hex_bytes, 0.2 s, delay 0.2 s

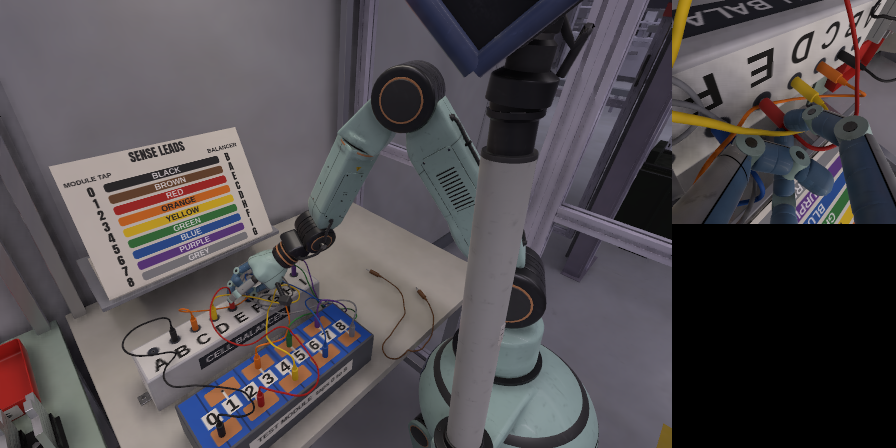R -222 605 618, -75 64 -17, -63 -77 -10, 16, tips 0 28 100, 9 4 142, -9 5 143. Base. Camera 742, 2 54 84, 100 -3 0

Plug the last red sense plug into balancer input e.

8018327DE800800800FC08007F27FB800800800800800800800800800
